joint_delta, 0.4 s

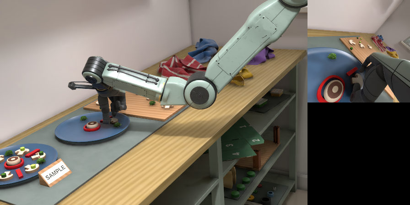R joints -21 38 72 -40 -108 80, 707 106 24, 0 -2 -100, 30 -96 2, 24, tips 22 26 128, 22 86 131, 8 53 81, -13 50 73. Torso joints 603. Base. Camera -275 1278 627, 53 -78 -34, -84 -53 -10

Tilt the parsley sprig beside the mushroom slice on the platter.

R493486606492476383505t499497500i499504500m500499507r500499506 B500500500
